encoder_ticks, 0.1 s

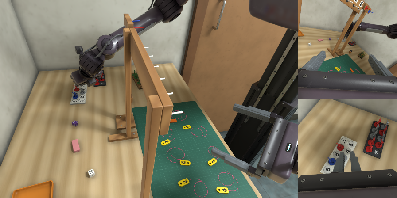R joints 18 39 -29 65 -13 -74 -70, 501 -517 64, 6 -64 -77, -99 -16 6, 14. L joints -17 59 -30 117 -20 26 -132, 337 65 238, 30 -94 -16, -85 -34 40, 110. Torso joints 873. Base. Camera 650 179 540, -46 -62 -64, -83 55 6
2247,2491,1720,2786,1906,1204,1256,14,1853,2723,1710,3378,1823,2345,549,110,873,0,0,2048

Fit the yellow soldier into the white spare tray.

2143,2518,1809,2914,1878,1142,1285,14,1852,2723,1711,3379,1824,2344,549,110,873,0,0,2048
